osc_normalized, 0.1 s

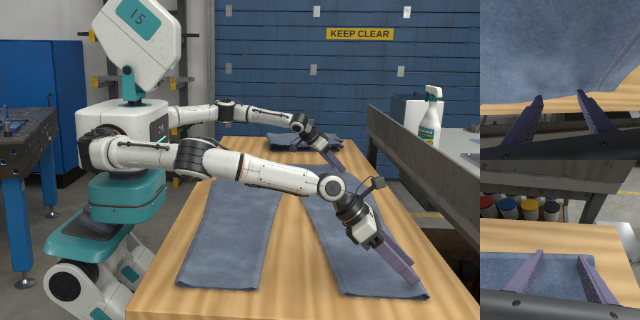R 812 -383 32, 72 -7 -69, -10 -100 0, 65. L 747 463 32, 65 25 -72, -36 93 0, 65. Base. Camera 521 -1308 517, -9 96 -26, 99 10 1

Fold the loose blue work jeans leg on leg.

[0.002, 0.000, -0.012, 0.000, 0.000, 0.000, -0.02, 0.000, 0.001, -0.015, 0.000, 0.000, 0.000, -0.02, 0.000, 0.000, 0.000]
